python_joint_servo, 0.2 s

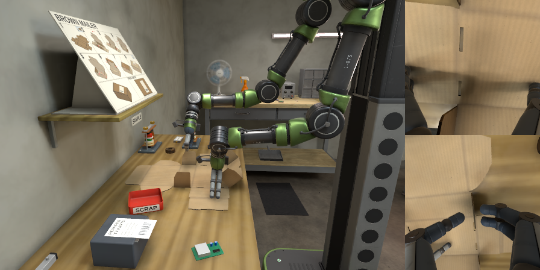R joints -2 22 66 42 -81 85, 629 -123 80, 14 3 -99, 0 -100 -3, 25, tips 0 -22 130, 12 20 131, -12 21 131. L joints -11 4 78 40 -73 90, 487 79 -3, 8 1 -100, 1 -100 -1, 126, tips 0 103 127, 12 -102 128, -12 -103 128. Torso joints 737. Base. Camera 453 1033 498, 8 -96 -28, -100 -8 -1
right.servo_j([-0.039, 0.387, 1.155, 0.736, -1.419, 1.487])
right.gripper.move(0.025)
right.move_thumb(0.000, -0.022, 0.130)
right.move_index(0.012, 0.020, 0.131)
right.move_middle(-0.012, 0.021, 0.131)
left.servo_j([-0.184, 0.064, 1.361, 0.697, -1.273, 1.577])
left.gripper.move(0.126)
left.move_thumb(0.000, 0.103, 0.127)
left.move_index(0.012, -0.102, 0.128)
left.move_middle(-0.012, -0.103, 0.128)
torso.move(0.737)
base.move(0.000, 0.000, 0.000)

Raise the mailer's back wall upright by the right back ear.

right.servo_j([-0.040, 0.395, 1.126, 0.738, -1.402, 1.473])
right.move_thumb(0.000, -0.021, 0.129)
right.move_index(0.012, 0.021, 0.130)
right.move_middle(-0.012, 0.021, 0.130)
left.servo_j([-0.188, 0.067, 1.329, 0.691, -1.261, 1.560])
left.move_thumb(0.000, 0.094, 0.134)
left.move_index(0.012, -0.103, 0.128)
left.move_middle(-0.012, -0.091, 0.137)
torso.move(0.736)
